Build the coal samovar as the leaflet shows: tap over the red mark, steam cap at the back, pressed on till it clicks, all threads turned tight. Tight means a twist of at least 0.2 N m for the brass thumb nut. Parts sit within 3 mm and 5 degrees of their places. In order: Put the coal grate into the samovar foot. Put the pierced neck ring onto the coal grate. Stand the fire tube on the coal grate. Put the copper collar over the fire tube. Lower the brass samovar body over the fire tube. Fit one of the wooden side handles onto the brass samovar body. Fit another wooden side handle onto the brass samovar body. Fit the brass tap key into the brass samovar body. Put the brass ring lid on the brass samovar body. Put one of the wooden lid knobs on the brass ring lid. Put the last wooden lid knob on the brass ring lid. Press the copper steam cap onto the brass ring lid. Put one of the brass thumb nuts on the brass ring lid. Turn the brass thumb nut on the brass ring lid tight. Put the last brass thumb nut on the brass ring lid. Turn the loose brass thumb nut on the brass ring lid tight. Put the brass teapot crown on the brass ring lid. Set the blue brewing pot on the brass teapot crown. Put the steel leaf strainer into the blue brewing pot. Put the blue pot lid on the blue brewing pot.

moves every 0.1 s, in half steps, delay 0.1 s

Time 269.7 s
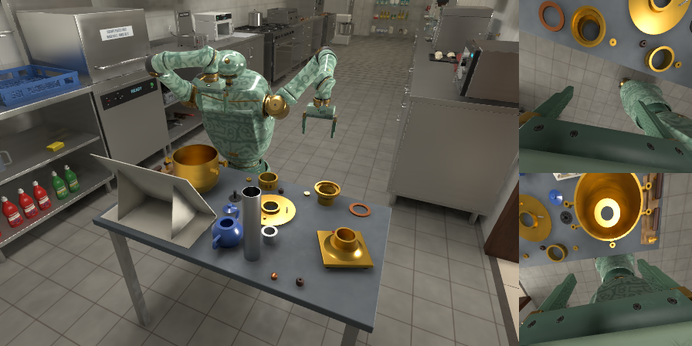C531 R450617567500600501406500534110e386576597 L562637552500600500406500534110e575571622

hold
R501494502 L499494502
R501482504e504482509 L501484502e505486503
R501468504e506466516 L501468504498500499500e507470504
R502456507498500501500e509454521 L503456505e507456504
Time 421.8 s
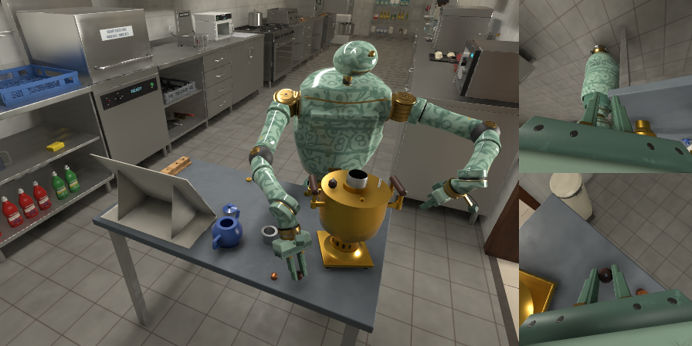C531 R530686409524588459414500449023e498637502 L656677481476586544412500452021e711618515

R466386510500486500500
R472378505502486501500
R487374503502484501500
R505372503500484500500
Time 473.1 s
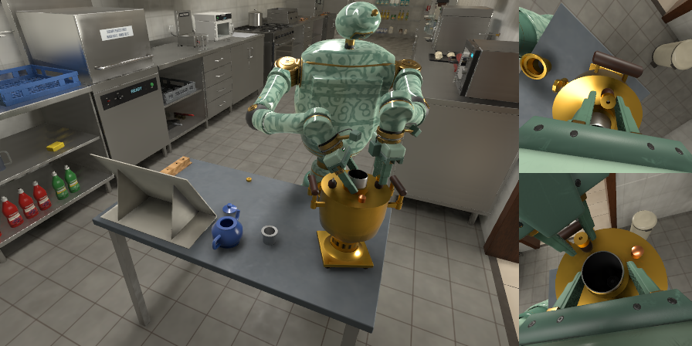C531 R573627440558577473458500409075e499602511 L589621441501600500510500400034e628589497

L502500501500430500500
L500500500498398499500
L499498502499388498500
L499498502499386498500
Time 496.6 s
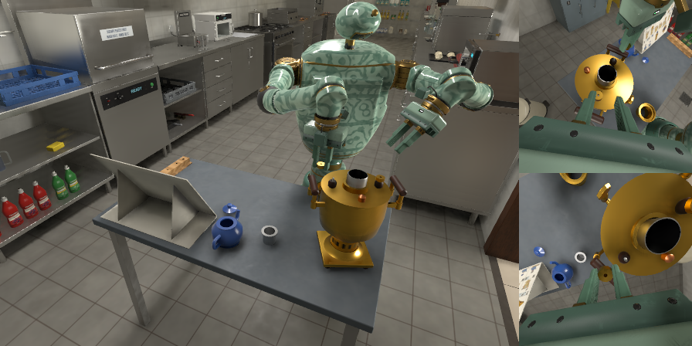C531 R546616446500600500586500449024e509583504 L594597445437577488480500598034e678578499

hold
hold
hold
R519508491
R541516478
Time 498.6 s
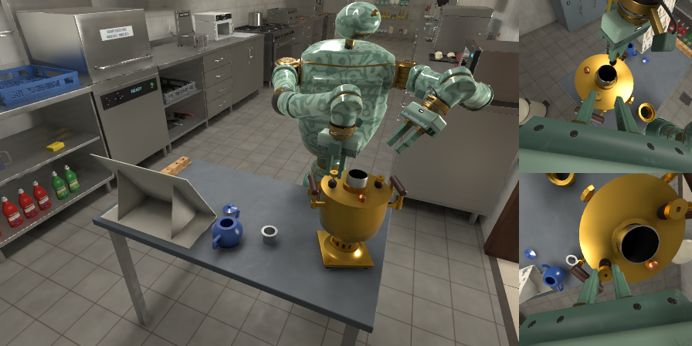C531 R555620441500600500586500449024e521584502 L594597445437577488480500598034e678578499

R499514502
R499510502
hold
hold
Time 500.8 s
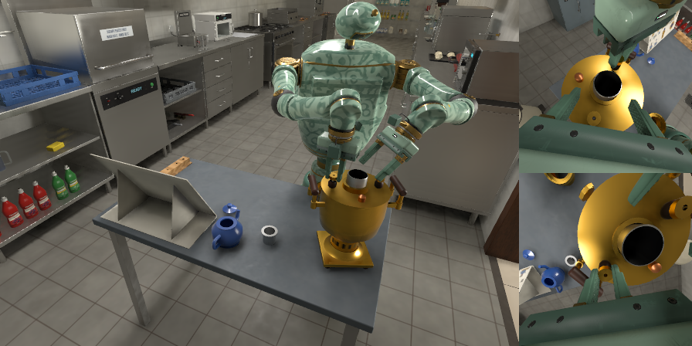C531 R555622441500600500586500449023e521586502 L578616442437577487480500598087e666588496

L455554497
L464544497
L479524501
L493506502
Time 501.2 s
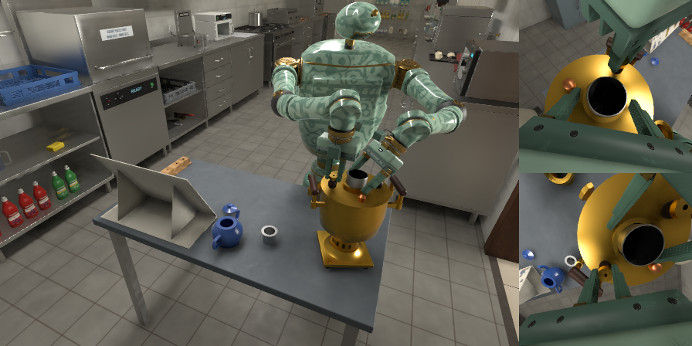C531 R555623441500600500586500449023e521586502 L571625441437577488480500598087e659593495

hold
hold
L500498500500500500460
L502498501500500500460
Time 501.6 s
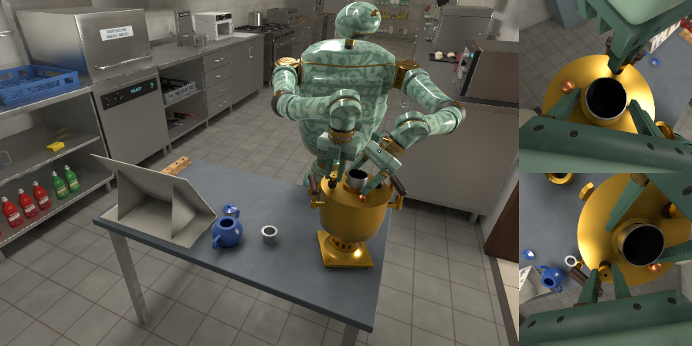C531 R555623441500600500586500449023e521586502 L571625441437577487480500598086e659593495

L499498504500500500460
L499498504500500500490
R499498502500508500500 L499498504500500500490
R500498500500546500500 L499498502500500500490
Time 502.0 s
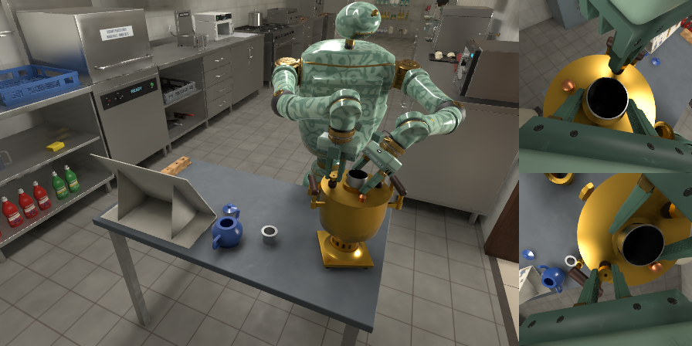C531 R555623441500600500585500447023e521586502 L571625441437577487480500598074e659593495

R500498500500588500500
R499498502500608500500
R499498502500612500500
R499498502500612500500
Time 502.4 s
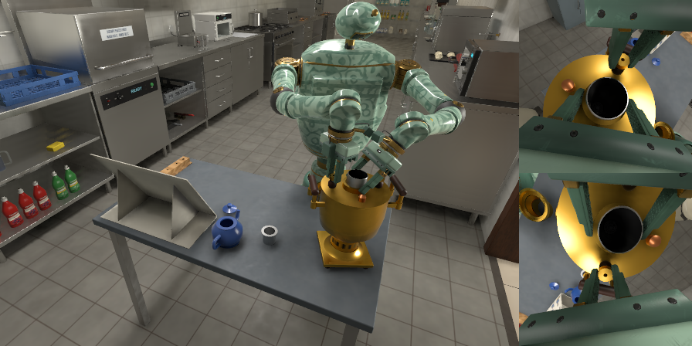C531 R555623441500600500538500408023e520584502 L571625441437577487480500598074e659593495

R500498500500612500500
R500496500500614500500
R500496500498614499500
R499496502498612499500
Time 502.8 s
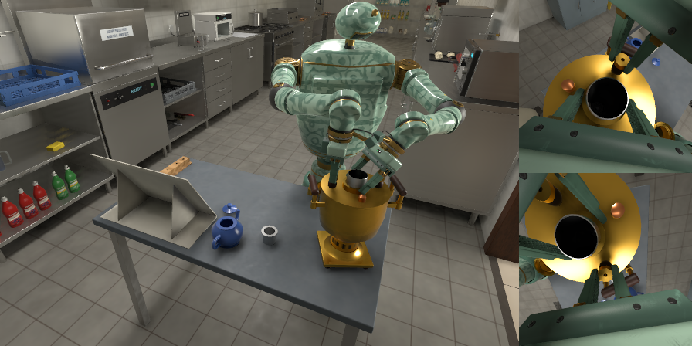C531 R555623441500600501447501415023e518580502 L571625441437577487479500598074e659593495

R499496502500612500500
R500496500500612500500
R502496501500612500500
R502496501500612500500 L501498504
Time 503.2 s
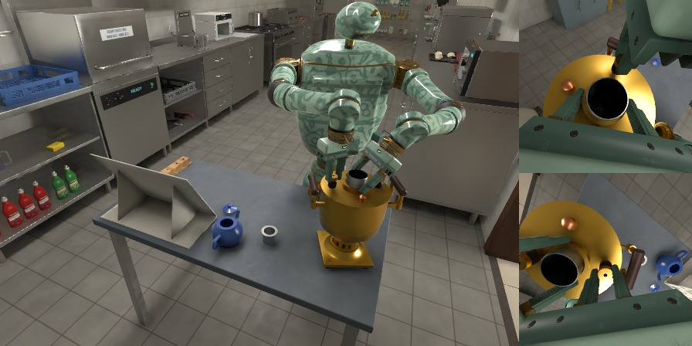C531 R555623441500600501404501472023e518577502 L571625441437577487479500598074e659593495

R500496500498612499500e498474499
R500496500498612499500
R499496502498612499500
R500496500498612499500
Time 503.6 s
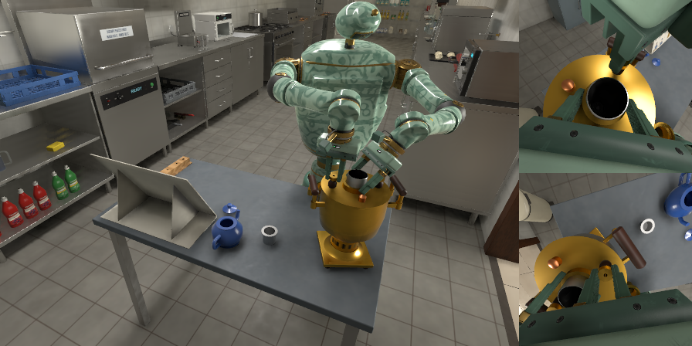C531 R555623441501600500421500561023e517572503 L571625441437577487479500598074e659593496

R500496500500612500500
R500496500500612500500
R500496500498606499500
R500496500498566499500
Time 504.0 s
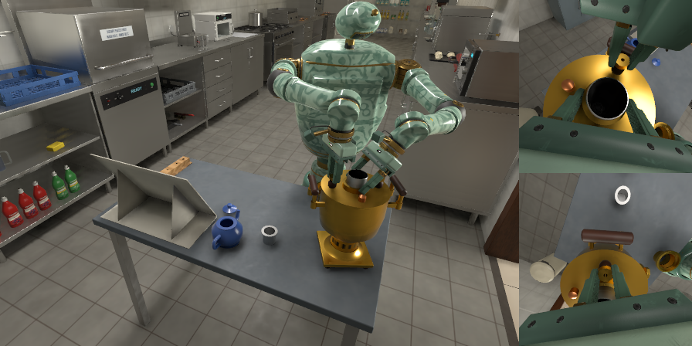C531 R555623441501600500491500600023e517568503 L571625441437577487479500598074e659593496

hold
hold
R500496500499500502500
hold
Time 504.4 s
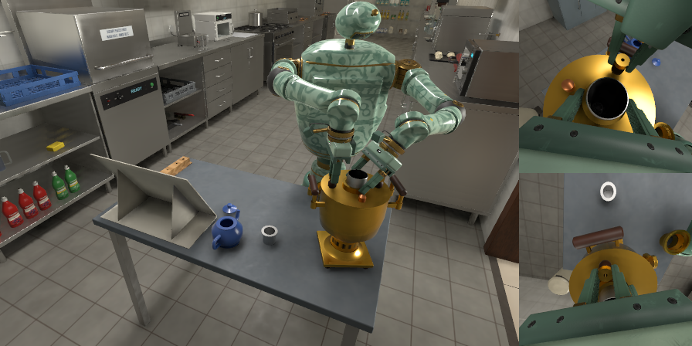C531 R555623441500600500501500600023e518568503 L571625441437577487479500598074e659593496

hold
R499496502498498499511
hold
R500496500
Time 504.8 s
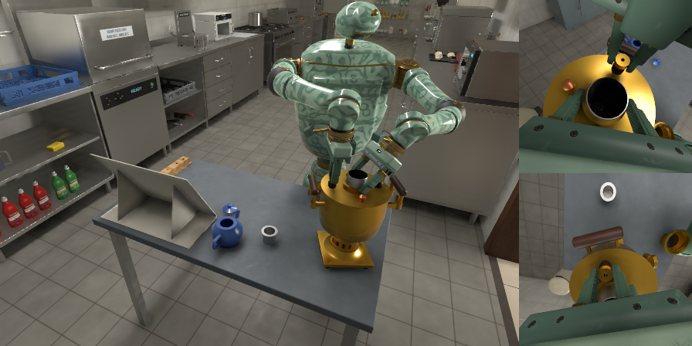C531 R555623441501600500501500600034e517567503 L571625441437577487479500598074e659593496

hold
R499500502500492500500
R499500502500454500500
R499500502500410500500
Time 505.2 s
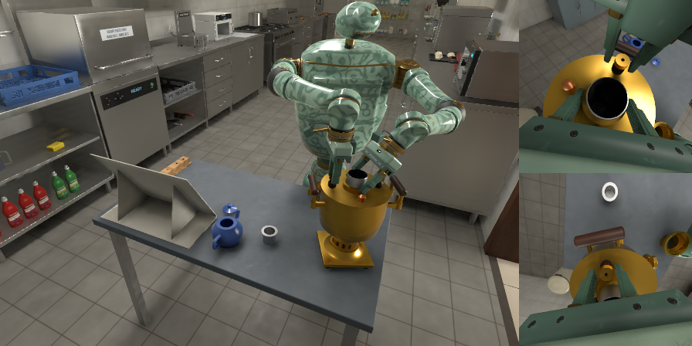C531 R555623441501600500487500599034e517568503 L571625441437577487480500598074e659593496

R501498502500390500500
R501498502499388502500
R499498502499388502500
R499500502502386501500
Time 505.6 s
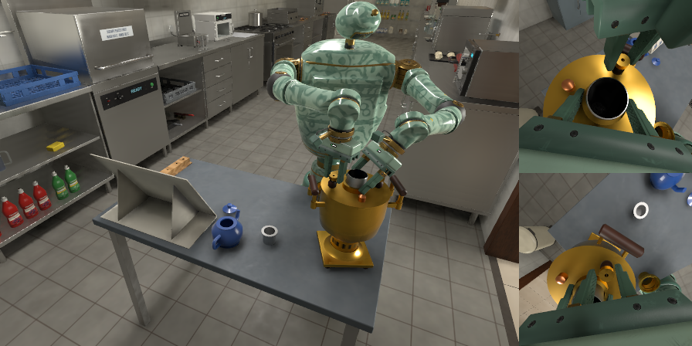C531 R555623441500600500418500557034e517573503 L571625441437577487480500598074e659593496

R499500502502386501500
R501500502500388500500
R501498502500386500500e499510502
R499498502499386502500
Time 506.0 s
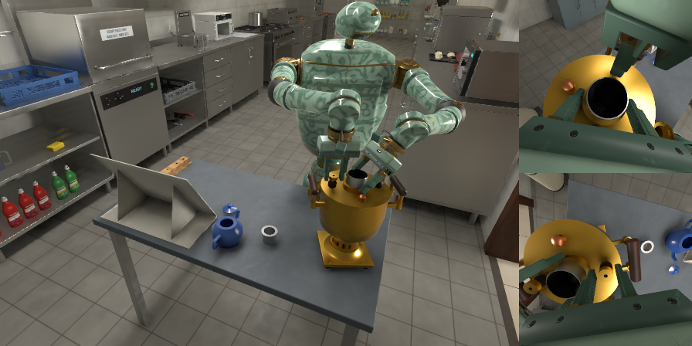C531 R555623441501600501403501477034e518576502 L571625441437577487480500598074e659593496

R499498502500388500500
R501498502500388500500
R501498502500386500500
R499498502499386502500
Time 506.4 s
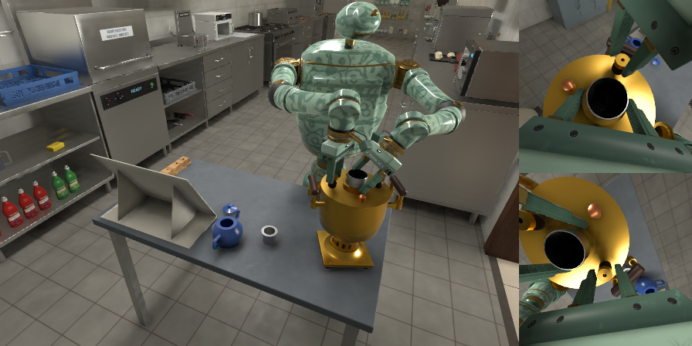C531 R555623441500600501453501412034e519579502 L571625441437577487480500598074e659593496

R499500502500388500500
R499500502500388500500
R499500502500386500500
R499498502499386502500
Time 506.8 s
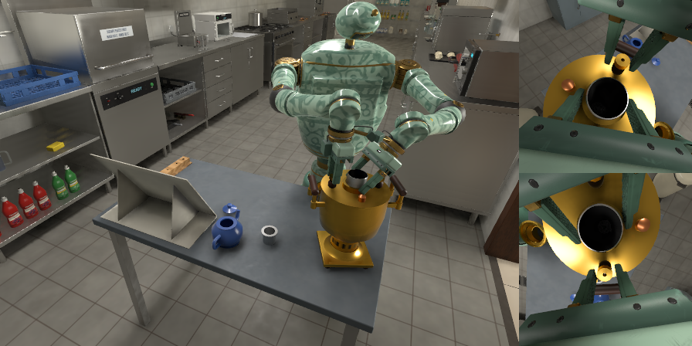C531 R555623441500600501535500406034e520583502 L571625441437577487480500598074e659593496

R501498502500388500500
R501498502500388500500
R499498502500386500500
R499500502500386500500
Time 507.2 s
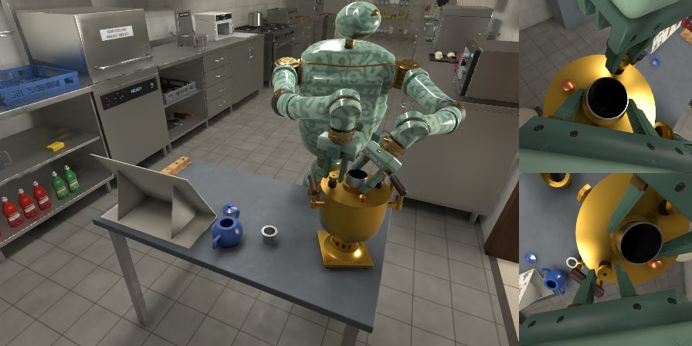C531 R555623441500600500593500464034e521586502 L571625441437577487480500598074e659593496

R502498501500388500500
R502498501500388500500
R499500502500388500500
R499500502498394499500
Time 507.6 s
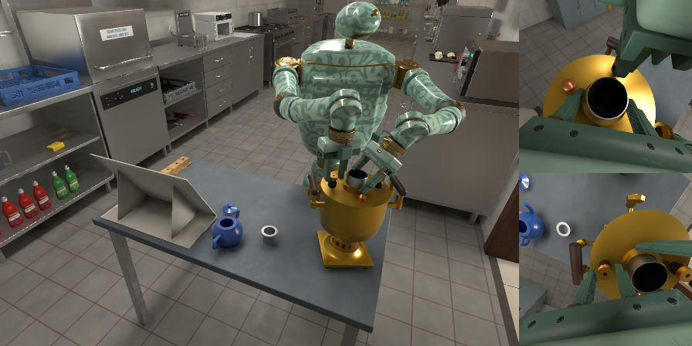C531 R555623441500600500593500536034e523588502 L571625441437577487480500598074e659593496

R501498502500432500500
R501498502500476500500
hold
hold
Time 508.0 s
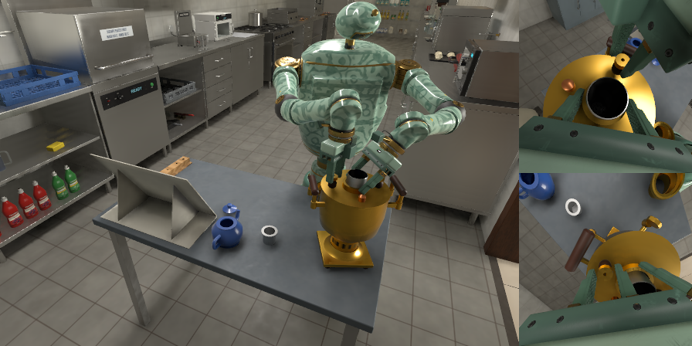C531 R555623441500600500571500570034e524590502 L571625441437577487480500598074e659593496

R499498502500500500466
hold
hold
hold
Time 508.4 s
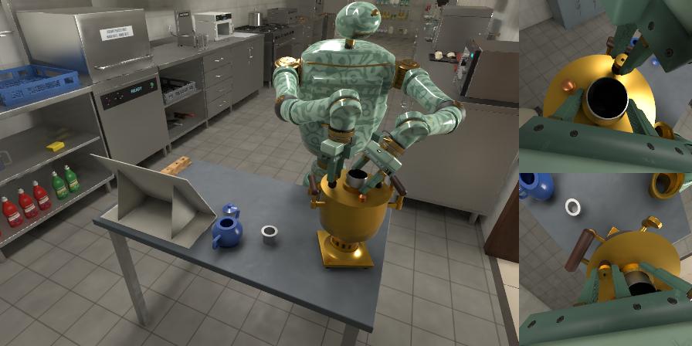C531 R555623441500600500571500570023e524590503 L571625441437577487480500598074e659593496

R500498500500508500500
R500498500500548500500
R499498502500590500500
R499498502498608499500
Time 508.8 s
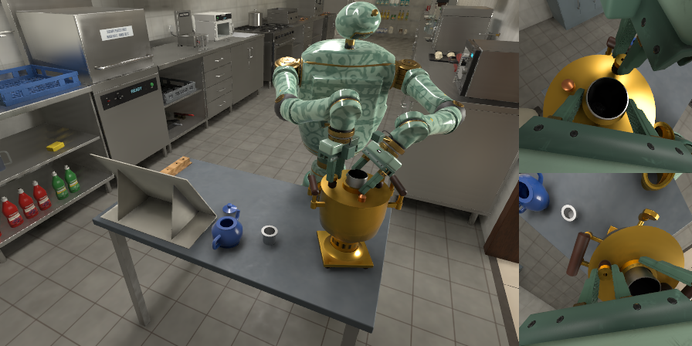C531 R555623441500600500591500542023e523589502 L571625441437577487479500598074e659593496

R499498502499612502500
R499498502500612500500
R500498500500612500500
R500498500499612502500
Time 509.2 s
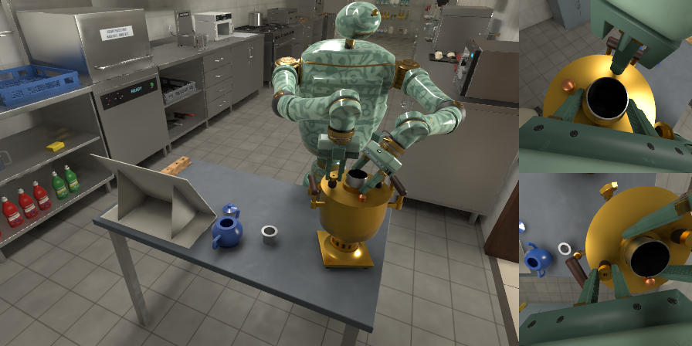C531 R555623441500600500596500471023e521587502 L571625441437577487480500598074e659593496

R500498500499612502500
R499498502500612500500
R499498502498612499500
R500498500499612502500
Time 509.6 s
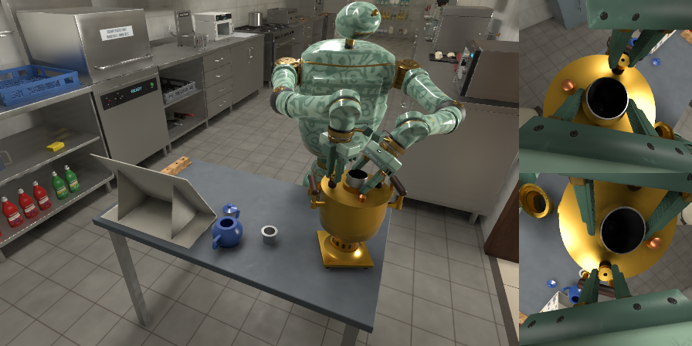C531 R555623441500600500543500410023e520583502 L571625441437577487479500598074e659593496

R502498501500612500500
R502498501498612499500
R500498500498612499500
R500496500498614499500
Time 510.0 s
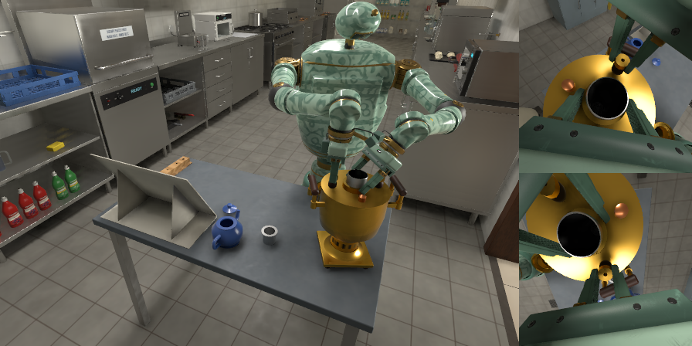C531 R555623441500600501452501412023e518579502 L571625441437577487479500598074e659593496

R500496500498612499500
R500496500498612499500
R500496500498612499500
R500496500498612499500
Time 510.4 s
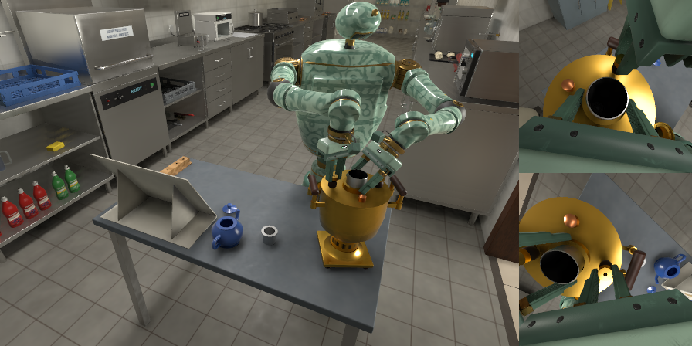C531 R555623441500600501403501477023e517576502 L571625441437577487479500598074e659593496

R501496498498612499500
R501496498500612500500
R500496500499612502500
R500496500498612501500
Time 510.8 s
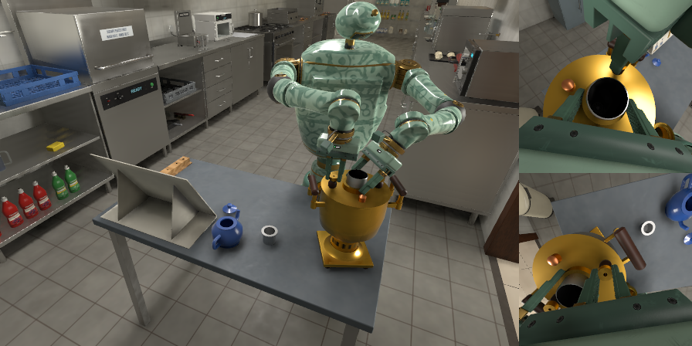C531 R555623441501600501418500557023e517573503 L571625441437577486479500598074e659593496

R498496499498614499500
R498496499498612499500
R498496499498604501500
R498496499498566499500e502480501
